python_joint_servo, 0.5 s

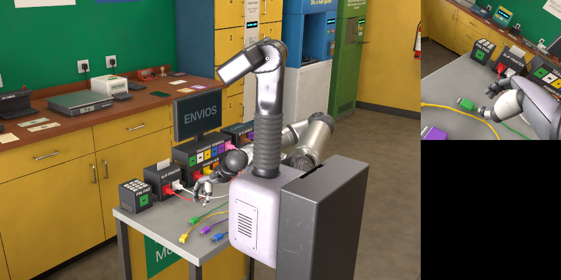R joints 145 74 23 143 49 46 -84, 405 -134 918, 4 35 -94, 99 -11 0, 25, tips 12 21 104, 20 58 106, 6 59 106, -8 34 55. Torso joints 742. Base. Camera -466 741 1617, 64 -68 -36, -73 -68 -1
arm.servo_j([2.526, 1.290, 0.404, 2.496, 0.848, 0.799, -1.469])
arm.gripper.move(0.025)
arm.move_thumb(0.012, 0.021, 0.104)
arm.move_index(0.020, 0.058, 0.106)
arm.move_middle(0.006, 0.059, 0.106)
arm.move_ring(-0.008, 0.034, 0.055)
torso.move(0.742)
base.move(0.000, 0.000, 0.000)

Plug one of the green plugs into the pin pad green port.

arm.servo_j([2.140, 0.981, 0.618, 2.467, 0.537, 0.866, -0.980])
arm.gripper.move(0.026)
arm.move_thumb(0.012, 0.020, 0.105)
arm.move_middle(0.006, 0.060, 0.106)
